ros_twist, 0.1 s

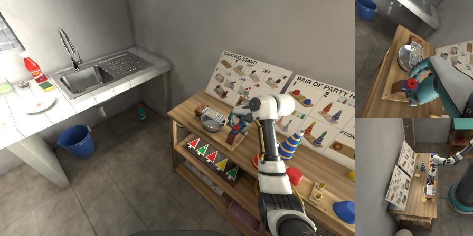R 562 -274 138, 0 0 -100, 87 48 0, 27, tips 15 22 124, 24 63 126, 7 64 126, -10 40 66, -22 39 59. Base. Head -1 43. Camera 92 -5 657, 71 -1 -70, -1 -100 0

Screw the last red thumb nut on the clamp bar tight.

twist: {linear: {x: 0.007, y: -0.002, z: -0.007}, angular: {x: 0.03, y: -0.03, z: -1.96}}
gripper: {position: 0.008}
thumb: {thumb_x: 0.005, thumb_y: 0.077, thumb_z: -0.020}
index: {index_x: -0.008, index_y: -0.038, index_z: -0.015}
middle: {middle_x: -0.003, middle_y: -0.026, middle_z: -0.019}
ring: {ring_x: 0.003, ring_y: 0.001, ring_z: -0.015}
little: {little_x: 0.007, little_y: 0.000, little_z: -0.013}
cmd_vel: {linear: {x: 0.000, y: 0.000}, angular: {z: 0.00}}
head: {pan: 0.00, tilt: 0.00}
